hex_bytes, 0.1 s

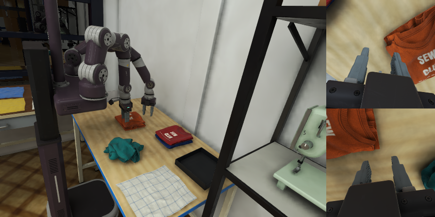R -185 606 1123, 3 100 8, 55 5 -84, 41. L -44 602 1221, 1 100 0, -98 1 20, 44. Base. Camera 711, 5 41 91, 99 -11 0

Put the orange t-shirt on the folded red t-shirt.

8157EF81A81E7E08058788078178108008018BE878800800800
